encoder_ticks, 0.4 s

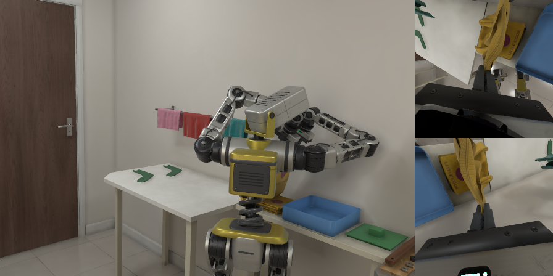R joints 100 52 -72 112 99 -84 -86, 441 -136 320, 31 36 -88, 43 77 47, 4. L joints 141 -13 -104 87 124 -94 57, 329 -69 319, 31 36 -88, -43 -77 -47, 3. Torso joints 397. Base. Camera -1454 -164 649, 96 24 -16, 25 -97 4
3186,2635,1234,3323,3178,1090,1075,4,3656,1896,867,3041,3462,979,2700,3,397,0,0,2048

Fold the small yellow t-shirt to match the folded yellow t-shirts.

3174,2670,1220,3354,3175,1059,1066,1,3636,1876,873,3043,3476,1035,2728,0,397,0,0,2048
